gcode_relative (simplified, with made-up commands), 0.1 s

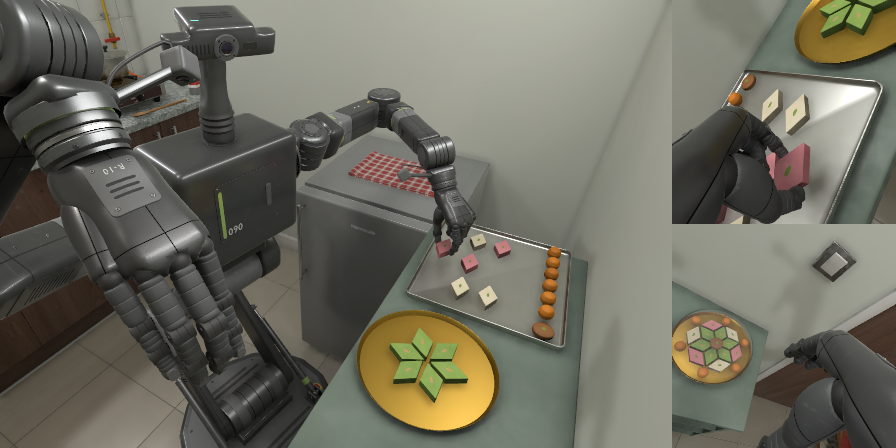R 422 -320 399, 0 0 -100, 100 0 0, 96, tips 15 -12 123, 21 106 124, 4 106 125, -13 107 122, -28 104 102. L 370 345 62, 0 0 -100, -92 38 0, 19, tips 15 -23 124, 15 -71 125, 6 -44 67, -10 -41 60, -21 -41 53. Base. Camera 669 -420 655, -53 63 -57, 76 66 2

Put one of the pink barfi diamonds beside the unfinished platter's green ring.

T1 G91 G1 X0.4 Y-0.1 Z-0.1
T2 G91 G1 X4.2 Y-20.8 Z0.0 A0.0 B0.0 C-2.0 S4.5
